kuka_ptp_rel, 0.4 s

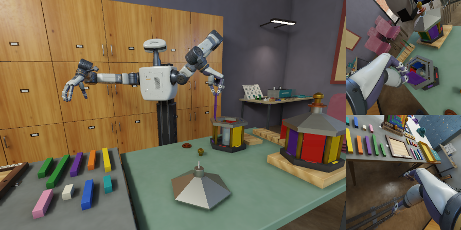R joints 94 57 -80 104 68 -77 47, 599 -270 284, 0 0 -100, 100 0 0, 96, tips 15 -12 123, 21 106 124, 4 106 125, -13 107 122, -28 104 102. L joints -19 134 4 104 98 -91 128, 424 519 295, -6 3 -100, 30 -95 -5, 0, tips 16 -37 124, 24 -51 126, 7 -52 125, -10 -43 56, -22 -42 51. Torso joints 650. Base. Camera 1306 611 368, -91 -35 -21, -35 93 -4

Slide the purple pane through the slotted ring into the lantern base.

R: PTP_REL {A1 0.11, A2 0.23, A3 0.07, A4 0.44, A5 0.01, A6 -0.14, A7 0.18}
L: PTP_REL {A1 -3.57, A2 -1.64, A3 3.51, A4 -2.63, A5 -1.05, A6 -3.23, A7 -0.38}
